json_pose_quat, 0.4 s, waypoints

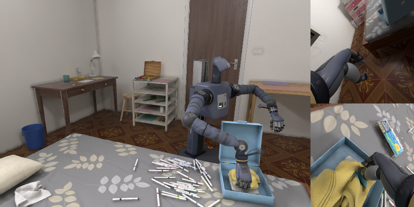R 542 -381 61, -16 28 -95, 68 -66 -31, 0, tips 23 52 120, 20 65 127, 4 50 122, -12 53 122, -28 55 109. L 430 271 177, 6 -6 -100, -77 64 -9, 34, tips 15 -23 124, 21 -71 125, 4 -72 125, -13 -72 122, -28 -74 109. Base. Camera 932 -1333 791, -75 60 -28, 62 78 0
{"right": {"position": [0.542, -0.381, 0.061], "rotation": [0.162, -0.911, -0.378, 0.019], "gripper": 0.000, "thumb": [0.023, 0.052, 0.120], "index": [0.020, 0.065, 0.127], "middle": [0.004, 0.050, 0.122], "ring": [-0.012, 0.053, 0.122], "little": [-0.028, 0.055, 0.109]}, "left": {"position": [0.430, 0.271, 0.177], "rotation": [0.015, -0.425, 0.904, -0.041], "gripper": 0.034, "thumb": [0.015, -0.023, 0.124], "index": [0.021, -0.071, 0.125], "middle": [0.004, -0.072, 0.125], "ring": [-0.013, -0.072, 0.122], "little": [-0.028, -0.074, 0.109]}, "base": [0.000, 0.000, 0.000]}

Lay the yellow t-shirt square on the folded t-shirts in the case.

{"right": {"position": [0.541, -0.384, 0.057], "rotation": [0.143, -0.915, -0.376, 0.014], "gripper": 0.028, "thumb": [0.012, 0.020, 0.124], "index": [0.021, 0.067, 0.125], "middle": [0.004, 0.069, 0.126], "ring": [-0.012, 0.067, 0.122], "little": [-0.028, 0.067, 0.109]}, "left": {"position": [0.431, 0.271, 0.177], "rotation": [0.015, -0.425, 0.904, -0.040], "gripper": 0.033}}
